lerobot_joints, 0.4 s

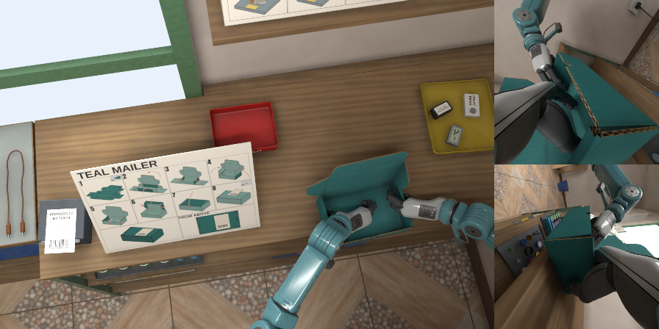R joints 53 37 -54 96 66 -34 -60, 608 -93 827, 67 14 -73, 3 98 21, 4, tips 16 42 122, 21 59 124, 4 63 125. L joints 50 19 -41 93 49 -63 -52, 588 47 815, 49 0 -87, -9 100 -5, 77, tips 10 0 123, 17 -92 125, 4 -93 125. Torso joints 229. Base. Camera 322 363 2196, 30 -4 -95, -16 -99 0
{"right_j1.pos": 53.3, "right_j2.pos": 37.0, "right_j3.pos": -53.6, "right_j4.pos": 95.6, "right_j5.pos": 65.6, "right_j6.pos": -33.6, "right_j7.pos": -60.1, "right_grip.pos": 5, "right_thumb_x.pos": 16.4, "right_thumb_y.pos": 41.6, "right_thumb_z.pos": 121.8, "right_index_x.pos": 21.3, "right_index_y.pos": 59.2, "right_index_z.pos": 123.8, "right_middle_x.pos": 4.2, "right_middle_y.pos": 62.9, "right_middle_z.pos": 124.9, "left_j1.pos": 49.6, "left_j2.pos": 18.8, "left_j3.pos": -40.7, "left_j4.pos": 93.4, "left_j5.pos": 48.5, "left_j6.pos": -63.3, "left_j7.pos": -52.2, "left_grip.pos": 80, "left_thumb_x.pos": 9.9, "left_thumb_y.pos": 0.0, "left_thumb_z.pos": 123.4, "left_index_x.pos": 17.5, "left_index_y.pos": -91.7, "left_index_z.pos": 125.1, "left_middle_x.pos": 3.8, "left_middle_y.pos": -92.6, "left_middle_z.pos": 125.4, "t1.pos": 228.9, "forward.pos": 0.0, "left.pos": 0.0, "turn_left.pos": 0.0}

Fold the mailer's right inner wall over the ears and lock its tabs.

{"right_j1.pos": 55.2, "right_j2.pos": 36.2, "right_j3.pos": -54.8, "right_j4.pos": 96.8, "right_j5.pos": 59.7, "right_j6.pos": -37.7, "right_j7.pos": -57.9, "right_grip.pos": 0, "right_thumb_x.pos": 15.6, "right_thumb_y.pos": 41.4, "right_thumb_z.pos": 121.9, "right_index_x.pos": 21.0, "right_index_y.pos": 60.3, "right_index_z.pos": 123.8, "right_middle_x.pos": 4.1, "right_middle_y.pos": 63.5, "right_middle_z.pos": 124.9, "left_j1.pos": 49.3, "left_j2.pos": 18.8, "left_j3.pos": -41.0, "left_j4.pos": 92.1, "left_j5.pos": 49.1, "left_j6.pos": -62.9, "left_j7.pos": -53.1, "left_grip.pos": 78, "left_thumb_x.pos": 15.5, "left_thumb_y.pos": -2.0, "left_thumb_z.pos": 124.2, "left_index_x.pos": 21.2, "left_index_y.pos": -90.8, "left_index_z.pos": 125.8, "left_middle_x.pos": 3.9, "left_middle_y.pos": -92.0, "left_middle_z.pos": 125.4, "t1.pos": 228.5, "forward.pos": 0.0, "left.pos": -0.1, "turn_left.pos": 0.0}
